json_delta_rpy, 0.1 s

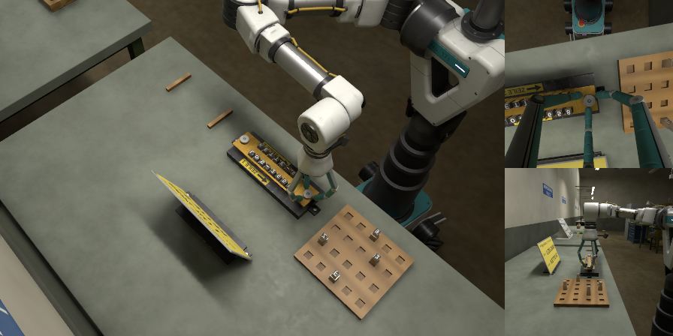R 450 2 54, 0 0 -100, 50 87 0, 31, tips 0 -21 199, 19 11 199, -19 10 199. Base. Camera 878 383 1090, -29 -43 -85, -83 56 0

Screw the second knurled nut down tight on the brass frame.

{"arm": {"rotation": {"roll": 0.0, "pitch": 0.2, "yaw": 11.1}}}
